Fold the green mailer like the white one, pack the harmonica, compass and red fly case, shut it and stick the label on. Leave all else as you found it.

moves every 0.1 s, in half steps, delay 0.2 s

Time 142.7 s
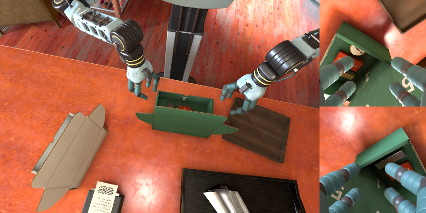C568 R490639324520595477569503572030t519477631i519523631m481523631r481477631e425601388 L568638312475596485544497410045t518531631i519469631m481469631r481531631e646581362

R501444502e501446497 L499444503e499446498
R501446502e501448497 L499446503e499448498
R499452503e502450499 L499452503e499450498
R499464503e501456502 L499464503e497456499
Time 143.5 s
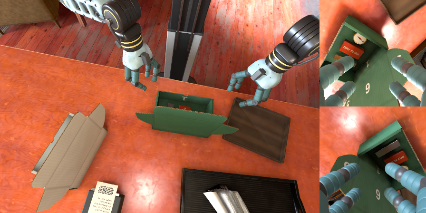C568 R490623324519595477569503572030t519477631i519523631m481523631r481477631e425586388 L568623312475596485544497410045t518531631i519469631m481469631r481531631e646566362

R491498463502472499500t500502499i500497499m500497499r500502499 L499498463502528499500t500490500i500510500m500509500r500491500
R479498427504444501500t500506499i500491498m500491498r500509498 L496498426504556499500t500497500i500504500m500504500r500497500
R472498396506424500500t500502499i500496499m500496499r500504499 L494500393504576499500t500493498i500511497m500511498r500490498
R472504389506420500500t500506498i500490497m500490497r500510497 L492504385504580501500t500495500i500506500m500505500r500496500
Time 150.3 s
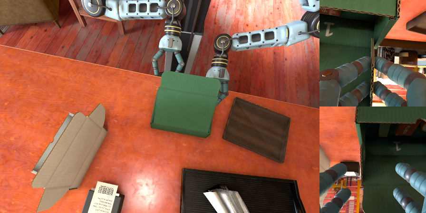C568 R510638344489568427599500486060t519461631i519537631m481536631r481462631e444614404 L556654319489547412599508491000t518506631i519493631m481492631r481506631e633599367

R538456488528498496500e582518473
R541454485524498495500e651552556 Lm500515492
R535468477522500495500e676552582
R529486464520504498500e651528554
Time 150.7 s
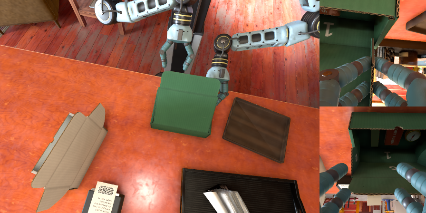C568 R519628345492583444599500486060t519462631i519538631m481537631r481462631e462620399 L556654319489547412599508491000t518506631i519493631m481491631r481505631e633599367

R526518448509504501500e583504512
R527546437497502503500
R518552449490500503500
R508534470
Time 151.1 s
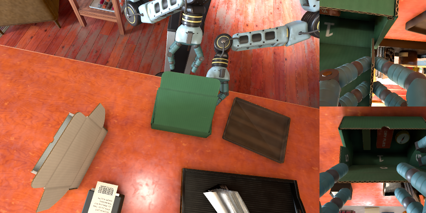C568 R525627339493588453599500485060t519462631i519538631m481538631r481462631e482624405 L557654319489547412599508491000t518506631i519493631m481491631r481505631e633599367

R501514491
hold
hold
hold
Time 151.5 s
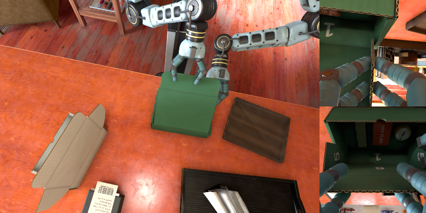C568 R526633333492586450599500485059t519462631i519538631m481538631r481462631e481624405 L557654319489547412599508492000t518506631i519493631m481491630r481505631e633599367

hold
hold
R496500501
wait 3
R499500509 L501500504498504494500t500493497i500510495m500510495r500491495
R500502515 L504498505498510488500t500498499i500502499m500502499r500498499
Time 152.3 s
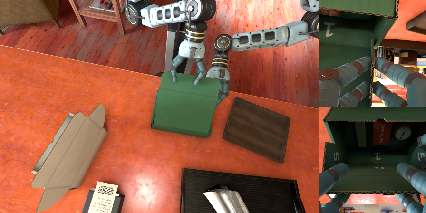C568 R526633333492586449599500485059t519462631i519538631m481538631r481462631e481624405 L557654319489547412599508491000t518506631i519493631m481491630r481505631e633599367

R500502515 L506496506497514484500t500502500i500499500m500498500r500502500
R499502511 L509492514497516484500t500504500i500497500m500497500r500503500
L511480536t500507500i500494500m500494500r500508500
L516468558t500519500i500480499m500481500r500520500
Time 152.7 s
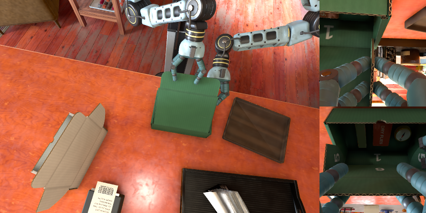C568 R526633334492586449599500485059t519462631i519538631m481538631r481462631e480624406 L557653320487547413599501486001t518509631i519491631m481489631r481507631e635597367

R499502504 L536470554500500500500t500527500i500469498m500472500r500529500
L562480531499496504500i500476499m500479500e550460526
R499502504m500501500 L596492500501496504500i500487500
R499502504 L616500477505496503500
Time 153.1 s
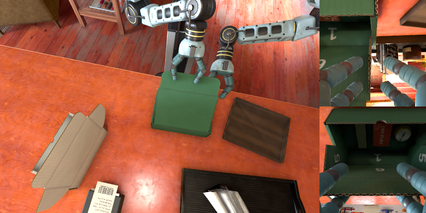C568 R526634335492586449599500485059t519462631i519538631m481538631r481462631e480624406 L562649327485547413598498482045t518531631i519469631m481469631r481528632e641593371

L603506455522498497500
R500504508 L574508442541500496500
R500518521 L534510427561500494500
R500534535 L502510420574502494500
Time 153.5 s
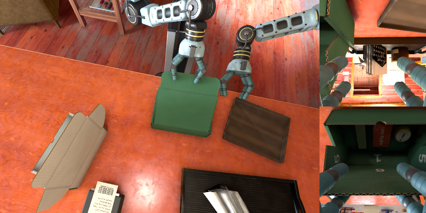C568 R527634335492586449599500485059t519462631i519538631m481538631r481462631e480624407 L579650323486553416599500484060t518538631i519462631m481463631r481538631e652580377

R502550546 L484508415582502494500
R505560549 L475506413586502494500
R505566549 L470506409582502495500e421484393
R506570546 L460504406573502498500
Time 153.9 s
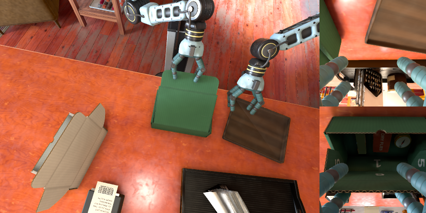C568 R527640340492586449599500485059t519462631i519538631m481539631r481462631e477625413 L582653309490583445599502484060t518538631i519462631m481462631r481538631e648575367

R504572541 L447504395554502500500
R502570535 L433504391535502500500
R501566529 L415506401519502500500
R501562525 L400510420
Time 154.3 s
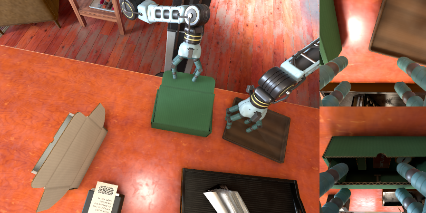C568 R528652347492586449599500485059t519462631i519538631m481539631r481462631e473626420 L575655292491598482599506484060t518538631i519462631m481462631r481538631e629575349

R500558519m500499501 L381516459
R500552515 L364522494e379518475
R499536509 L354526522e385518485
Rm500499500 L354532535e384520496
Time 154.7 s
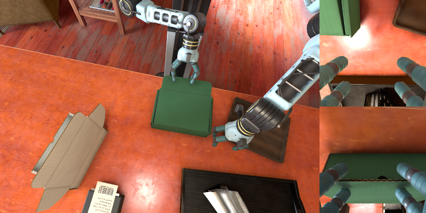C568 R529662351492586449599500485059t519462631i519538631m481539631r481462631e471626423 L557657279490599488598508484060t518538631i519462631m481462631r481538631e607579341

L377550542
L407568543
R501500502 L447558533
hold
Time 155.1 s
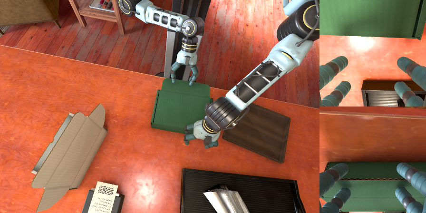C568 R529666351492586449599500485059t519462631i519538631m481539632r481462631e471626424 L536662283491599488598507484060t518538631i519462631m481462631r481538631e593581341

Rm500498499
hold
hold
hold
